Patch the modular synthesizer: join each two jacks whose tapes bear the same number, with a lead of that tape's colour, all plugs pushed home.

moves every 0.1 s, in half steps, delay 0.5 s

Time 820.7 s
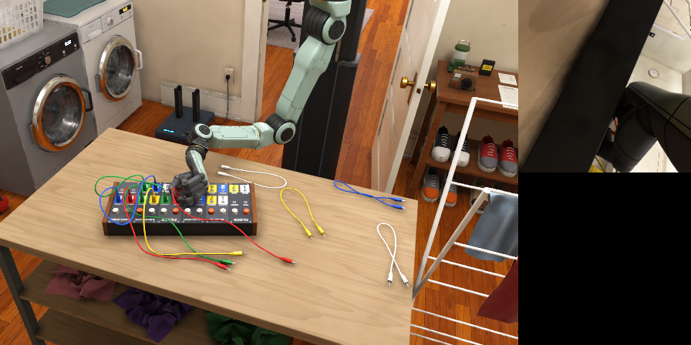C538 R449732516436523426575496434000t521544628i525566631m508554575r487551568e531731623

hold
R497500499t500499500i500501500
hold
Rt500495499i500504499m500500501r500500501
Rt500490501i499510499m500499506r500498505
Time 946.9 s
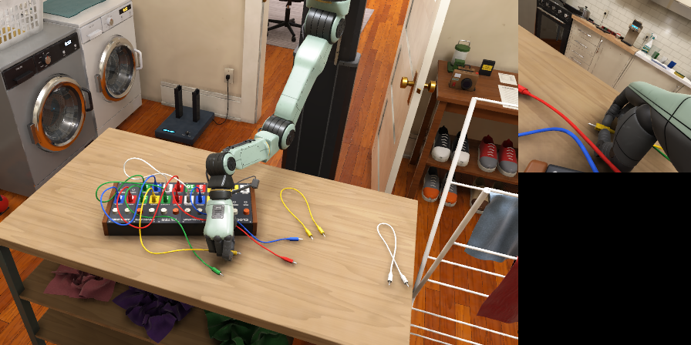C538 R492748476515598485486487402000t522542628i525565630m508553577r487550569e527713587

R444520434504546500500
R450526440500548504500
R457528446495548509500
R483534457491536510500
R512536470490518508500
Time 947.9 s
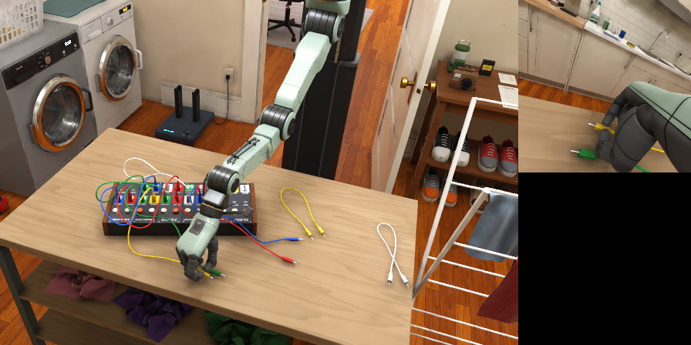C538 R476746452507598480437489423000t522542628i525565630m508554576r487551567e524691567

hold
R503518503500500500500
hold
hold
hold
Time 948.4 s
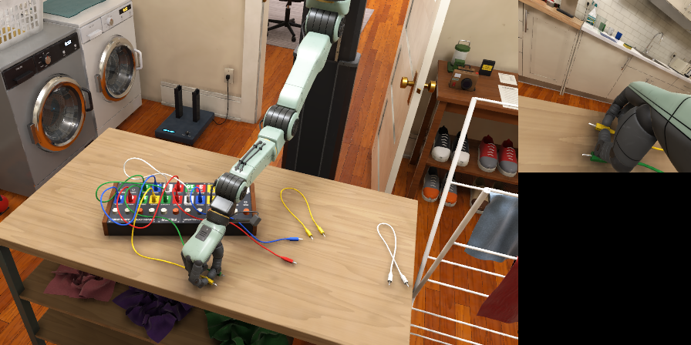C538 R478748450505598478436486425000t522542628i525565630m508554576r487551567e527691566

hold
R499502498500500500500
hold
hold
hold
hold
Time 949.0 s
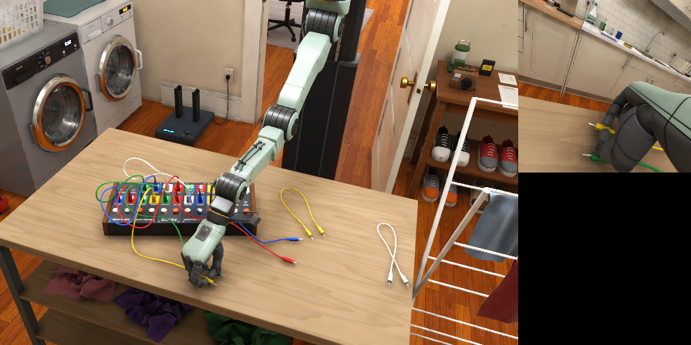C538 R478748450505598479435487425000t522542628i525565630m508554576r487551567e527691566

hold
hold
R500500500
hold
hold
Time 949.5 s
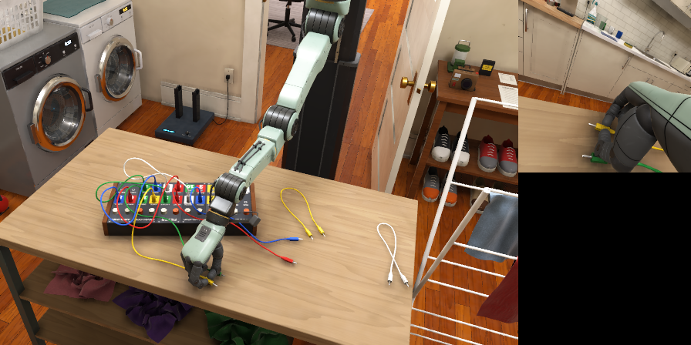C538 R478748450505598479435487425000t522542628i525565630m508554576r487551567e527691566

Rt504516492
Rt503512494i502489494
Rt501504498i501496498
Rt499500500i499500500
Rt500499500i500501500
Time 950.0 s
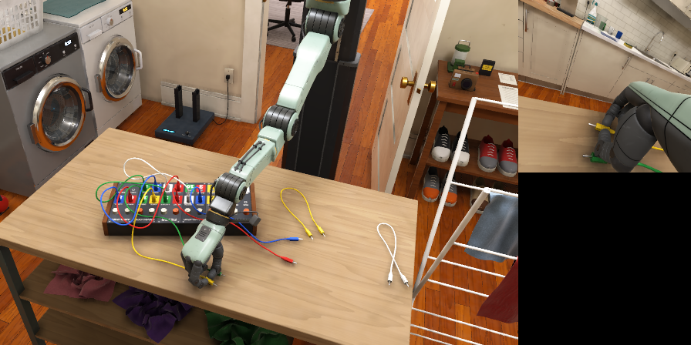C538 R478748450505598479435487425000t522542628i525565630m508554576r487551567e527691566

Rt500499500
Ri501500499
Rt500497499i500502499
Rt500493501i499509499m500499504r500499503
Rt500489501i498514499m500499507r500497507
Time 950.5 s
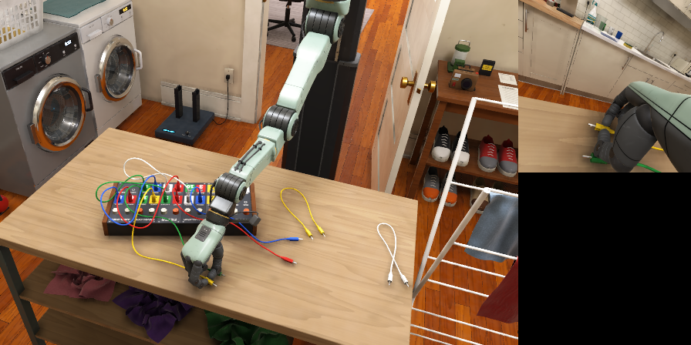C538 R478748450505598479435487425000t522541629i525566631m508554576r487551567e527691566

Rt500489502i498510500m500500507r500497508
Rt500492500i499504501m500500507r500498508
Rm500500506r500500505
Rm500499506r500500504
Rt501500499i500499500
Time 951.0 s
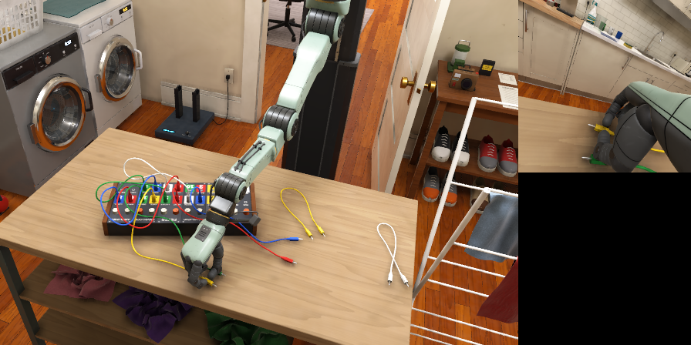C538 R478748450505598479435487425005t522538628i525570630m508554576r487551568e527691566

Rt501501499
Rt501502499
Rt500502499
Rt500502499
Rt500502500
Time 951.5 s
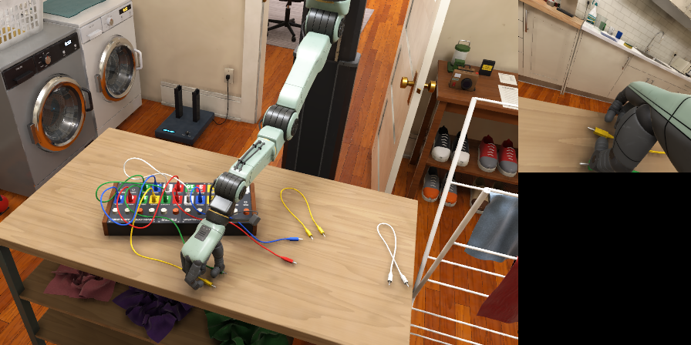C538 R478748450505598479436487425019t522528629i523579631m508553588r487548578e527691566

Rt500502500
hold
Rt500501501
Rt500500502
R501498502
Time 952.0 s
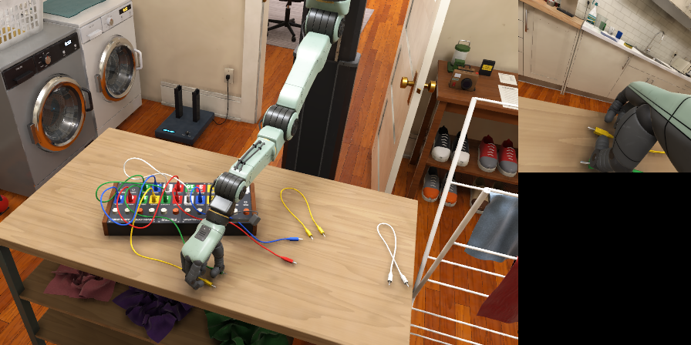C538 R478748450505598479436487425017t522530627i523579631m508552589r487548580e527691566

R501490504
R495480509t500500501
R485470512t500501500
R477472518
R474480521t500502499
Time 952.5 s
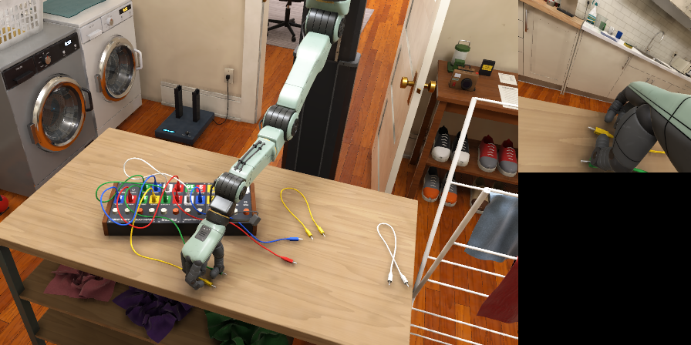C538 R478748450505598479435487425014t522532628i523579631m508552589r487548580e527691566

R482490514
R495496504
hold
hold
R503474503500498500500
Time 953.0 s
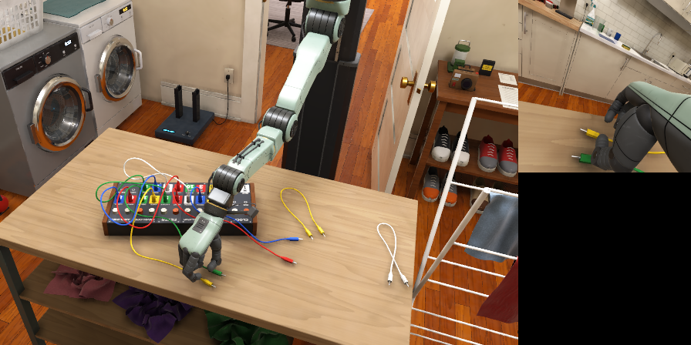C538 R475743453505598479435487425014t522532629i523579631m508552589r487548580e526694568

R507454512498494501500
R519472531501484502500
R529506547503476501500
R521532532500482500500
R507542512
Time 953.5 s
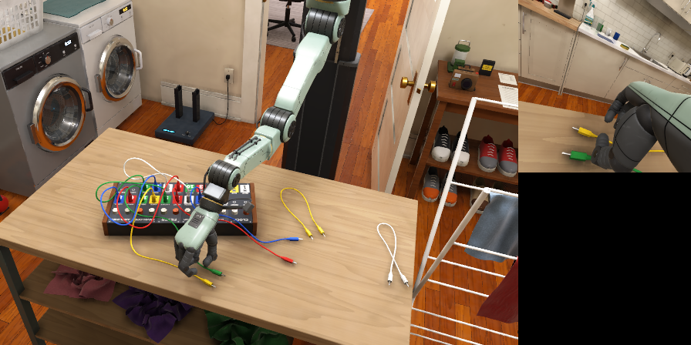C538 R473741455505598479435487425013t522534629i523579631m508552589r487548580e525695569

R501530502
hold
hold
R500500500
hold
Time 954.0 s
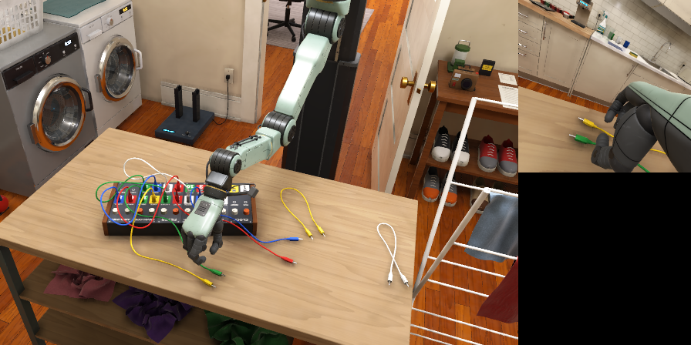C538 R478738462506598479446486417013t522534629i523579631m508552589r487548580e526703576

R504504499
R513516495502494499500
R522530491502488499500
R522532491500490500500
R517526493
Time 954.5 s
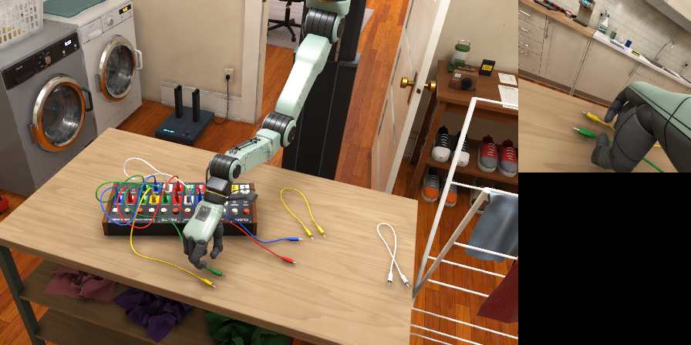C538 R478742462507598479447486417013t522534629i523579631m508552589r487548580e526704577

R507520497
R502516499
R500510500
R500508500
hold
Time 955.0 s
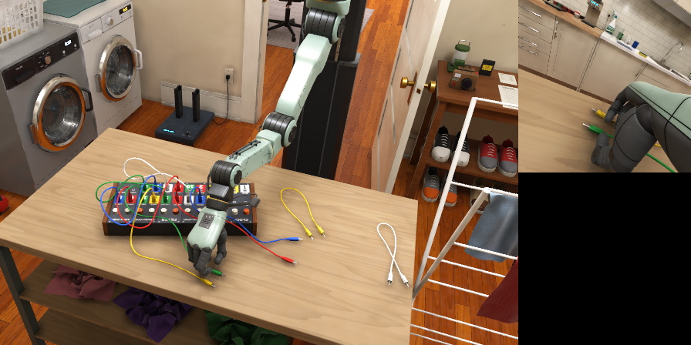C538 R482747461509598480452487413013t522534629i523579631m508552589r487548580e527704576

Rt500500501
hold
hold
Rt500500502
R500506500t500502501i501496500
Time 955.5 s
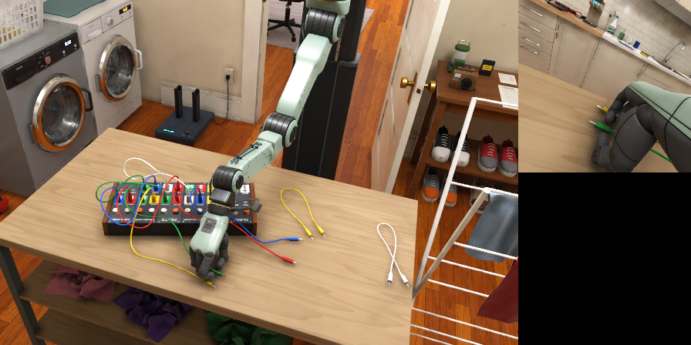C538 R483750460509598480452487413012t522534628i523579631m508552589r487548580e528704576

Rt500504501i501495500
R500506500t500504500i501495500
Ri500495500
R500504500t500502500i500495500
Ri500495500
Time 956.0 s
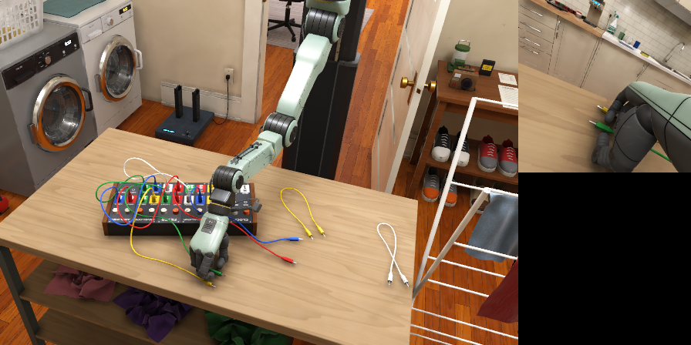C538 R483750460509598480452487413012t522534628i523579631m508552589r487548580e528704576

Rt500502501i501495500
Rt500503501i501495500
Rt500503501i500501500
Rt500499500i500499500
Rt500505497i501494496m500500498r500500499
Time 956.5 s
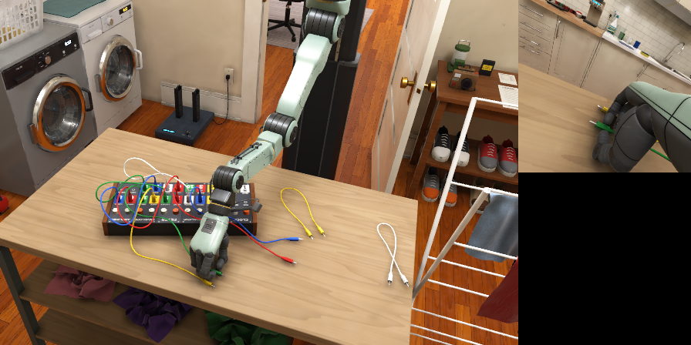C538 R483750460509598480452487413004t523539628i524571631m508552589r487548580e528704576

Rt500502499i501495498m500500497r500501497
Rt500503499i501495498m500500497
Rt500503499m500500497r500501497
hold
Rt500504499i500495498m500500498r500500498
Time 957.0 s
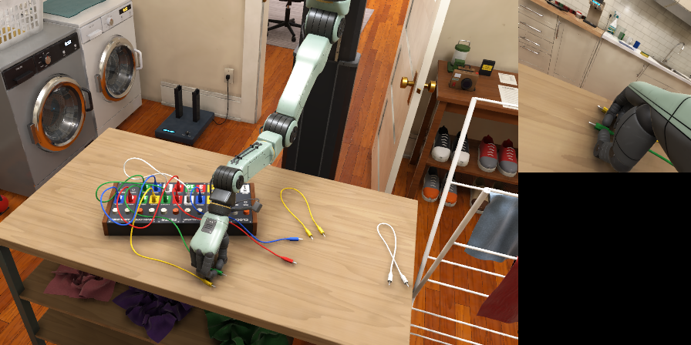C538 R483750460509598480452487413000t523541629i525568631m508552589r487548580e528704576

hold
Rt500506498i501494497m500500498r500500498
hold
R500488500t501507497i502492496
R500466500t501508497
R493436498503494501500i502491495
R483414500507486502500t501509496i501491495
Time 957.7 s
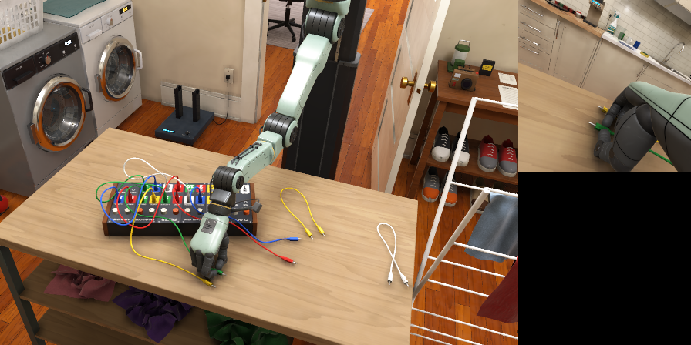C538 R483751460509598480452487413000t523542628i525566631m508553584r487549575e528704576

R475416501515478500500i501490495m500500498r500501499
R474442504523472497500t501510495i501490494r500501498
R472458507525470497500t501511495i502489494m500500497
R475458523518464502500r500500498
R479450540509456505500t501512494i501488493m500501498r500500498
